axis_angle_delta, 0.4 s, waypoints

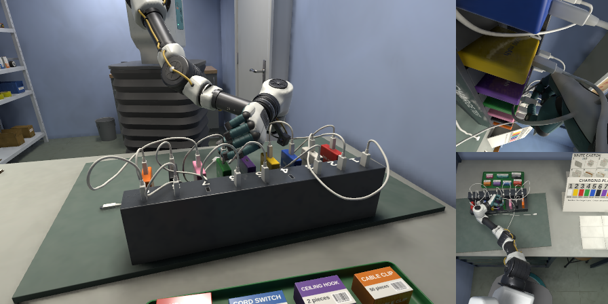R 324 -668 140, -84 -39 -38, 40 -92 7, 0, tips 17 36 106, 19 55 107, 7 45 63, -10 43 56, -22 41 51. Base. Camera 414 -1141 347, -13 91 -39, 99 13 -2

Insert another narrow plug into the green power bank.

position: -0.1 0.1 -0.6; rotation: -0.93 -0.36 -0.01 1.7; thumb: 0.5 2.3 -1.5; index: 0.5 -2.0 -1.5; middle: 0.0 0.0 0.0; ring: 0.0 0.0 0.1; little: 0.0 0.0 0.0
base: 0.0 0.0 0.0
